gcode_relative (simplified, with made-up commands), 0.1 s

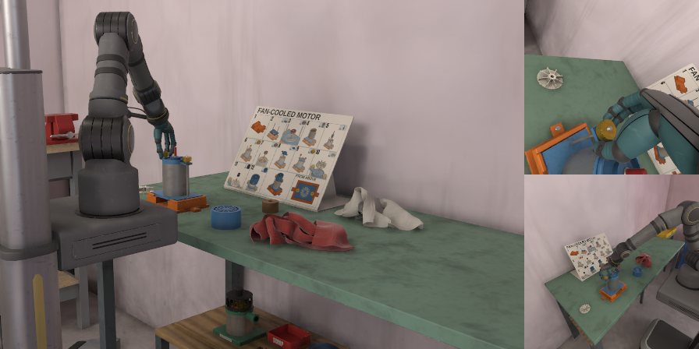R 432 331 148, -2 -2 -100, 91 40 -2, 28, tips 11 19 104, 20 60 106, 6 59 105. Base. Camera -620 -1223 463, 67 72 -20, 73 -68 1

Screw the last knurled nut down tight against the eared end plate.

G91 G1 X0.0 Y0.0 Z0.0 A0.1 B-0.1 C0.3 S29.1
